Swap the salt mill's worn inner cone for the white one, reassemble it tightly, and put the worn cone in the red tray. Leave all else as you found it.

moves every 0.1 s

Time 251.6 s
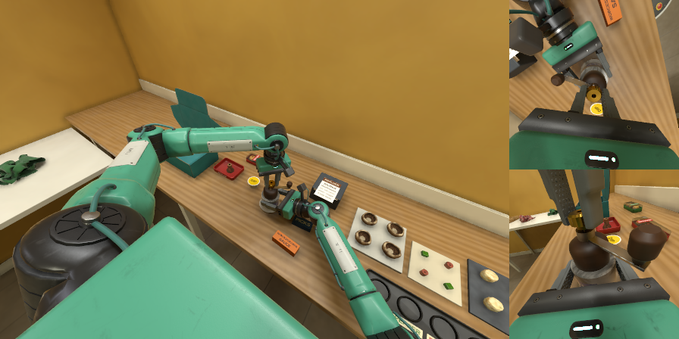C544 R514662375422525557559500581073e572643252 L517642372500600500401500487029e423588366 E537544

L499501500501555501500
L499500500500555500500
L499500499500555500500
L500501499501555500500e500493502
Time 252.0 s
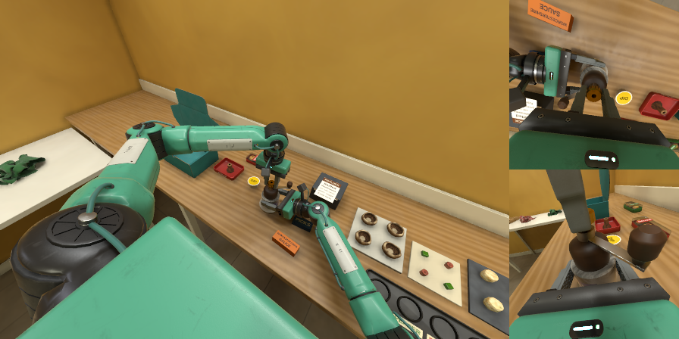C544 R514662375422525557559500581073e572643252 L516642373500600499420500560029e423586366 E537544

L500501499501552500500
L500500499500534500500
hold
hold
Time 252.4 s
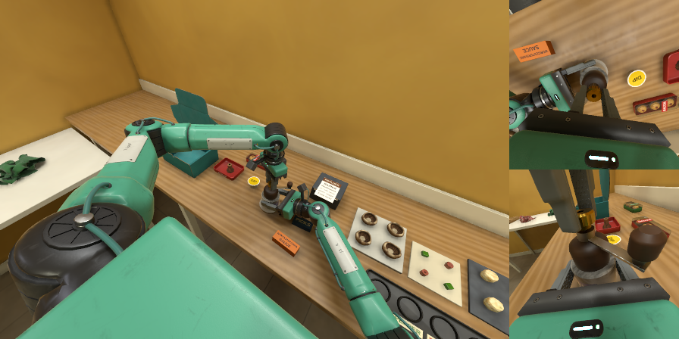C544 R514662375422525557559500581073e572643251 L516642373500600500458500591029e423584366 E537544

hold
L501501498500477500512
L501501498500454500500
L501500499500443500500
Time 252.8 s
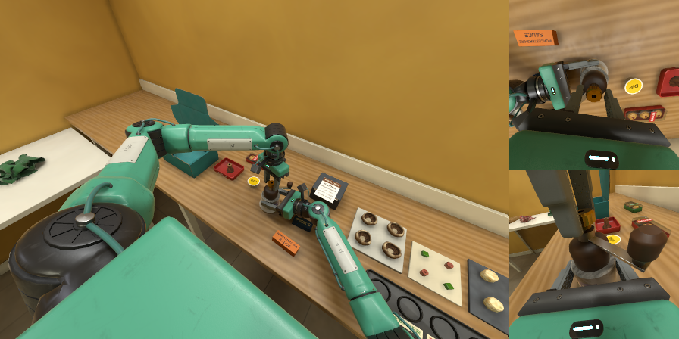C544 R514662375422525557559500581073e572643251 L516643373500600500433500574041e423585366 E537544

L500498499500442500500
L500498498500442500500
L500499498500442500500
L501499498501442500500
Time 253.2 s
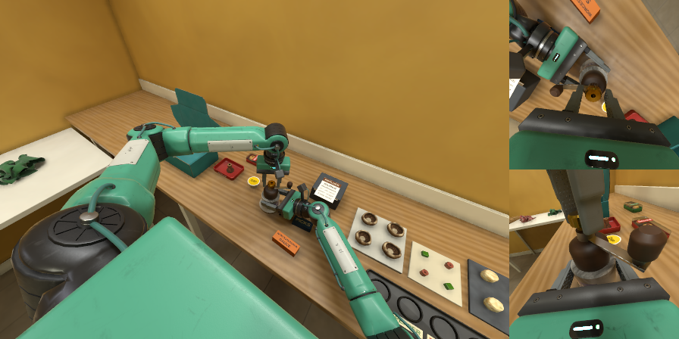C544 R514662375422526557559500581073e572643251 L516643373500600499400500500041e423588365 E537544

L500498498501442500500
L500498498500442499500
L500499498500442499500e501504499
L501499498500442500500
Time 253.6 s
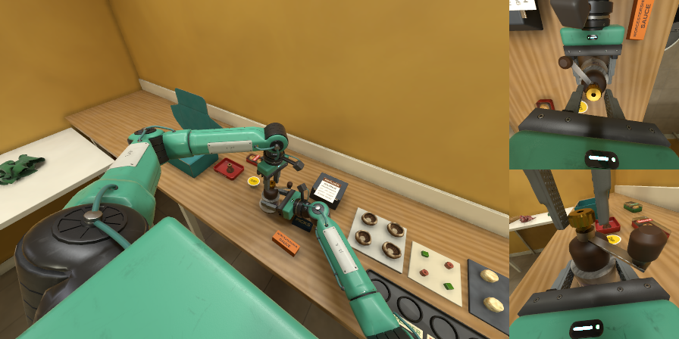C544 R514662375422526557559500581073e572643251 L516643373500600500433500426041e423590365 E537544

L501499498500442500500
L500499498500442500500
L500498499501442500500
L500498498501442500500
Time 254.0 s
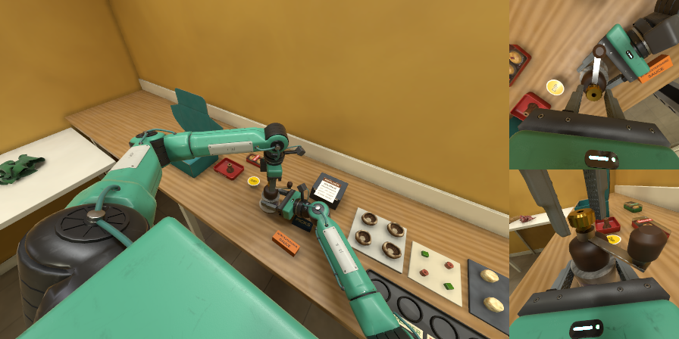C544 R514662375422526557559500581073e572643251 L517643373500600500510500400041e423593364 E537544

L501498498500442500500
L500499498500442500500
L500499499500442500500
L500499498501442499500
